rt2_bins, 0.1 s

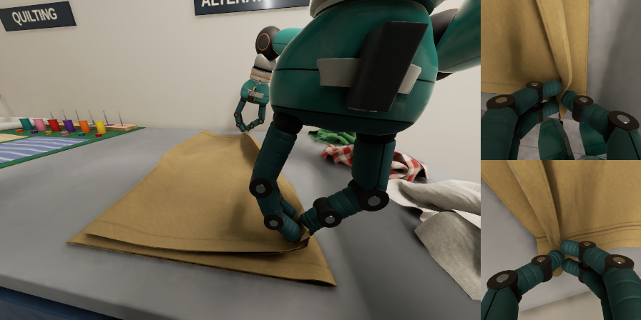R 682 -237 809, 29 14 -95, 47 84 27, 0, tips 0 -5 143, 12 8 146, -12 8 145. L 269 -122 810, 5 9 -99, -50 -86 -10, 0, tips 0 8 142, 12 -7 144, -12 -7 144. Base. Head -20 23. Camera 179 -32 918, 86 -32 -39, -34 -94 0

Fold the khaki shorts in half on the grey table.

0 128 127 125 128 128 128 255 128 128 128 128 128 128 128 128 128 127 127 124 128 128 128 255 128 128 128 128 128 128 128 128 128 128 128 128 128 128
